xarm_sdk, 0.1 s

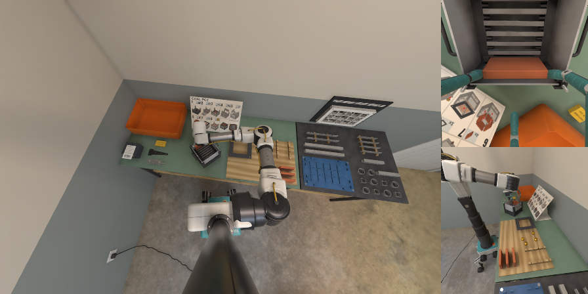R 552 137 930, 23 16 -96, -7 99 15, 108, tips 0 -67 199, 59 36 199, -40 23 200. Base. Camera 37 -8 1975, 39 -2 -92, -7 -100 0
arm.set_servo_cartesian([551.6, 136.5, 930.0, 171.3, 13.6, -177.9])
arm.set_gripper_position(525)
arm.move_thumb(0.0, -66.6, 199.2)
arm.move_index(58.6, 35.6, 199.4)
arm.move_middle(-40.0, 23.0, 199.5)
base.move(0.0, 0.0, 0.0)

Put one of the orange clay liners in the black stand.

arm.set_servo_cartesian([551.7, 136.6, 937.1, 171.3, 13.5, -177.9])
arm.set_gripper_position(538)
arm.move_thumb(0.0, -68.5, 199.2)
arm.move_index(59.6, 35.6, 199.4)
arm.move_middle(-42.0, 24.0, 199.5)
base.move(0.1, 0.0, 0.0)
